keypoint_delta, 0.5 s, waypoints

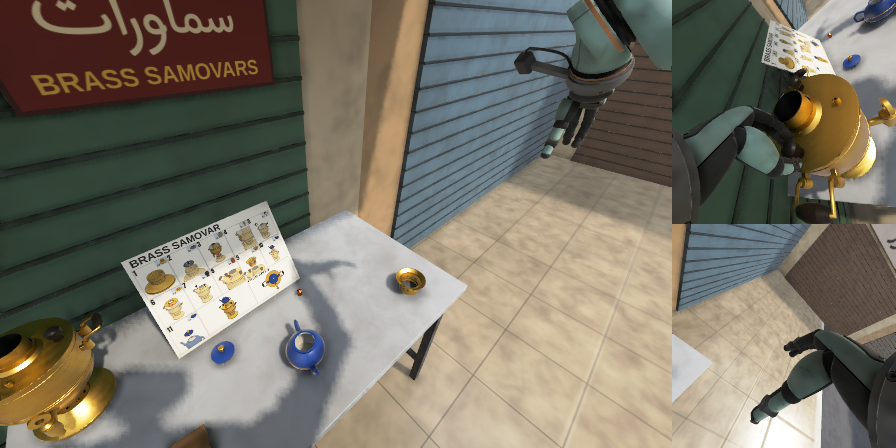R 386 166 452, 0 100 0, 81 -1 59, 81, tips 13 -10 103, 18 89 104, 3 90 105. L -671 499 227, 0 100 0, -31 0 -95, 27, tips 12 -19 105, 21 -59 105, 6 -59 105. Base. Camera 743, 0 60 80, 100 -1 0

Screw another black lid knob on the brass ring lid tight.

R501500500499500499499500500t500500500 L500499501534500495467501502t500500500i500500500m500500500 B500499500
